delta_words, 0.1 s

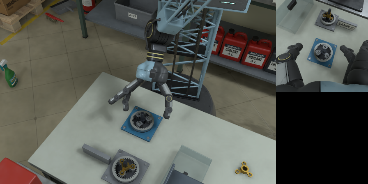R 33 804 587, -16 73 -66, -98 -5 18, 126, tips 0 -77 176, 30 125 157, 0 72 178, -30 125 157. Camera 903, 0 77 64, 100 0 0

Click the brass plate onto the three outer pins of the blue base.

R right 35 up 10 near 21 tipaway 1 ccw 2 close 14t500506500i500500500m500490500r500500500
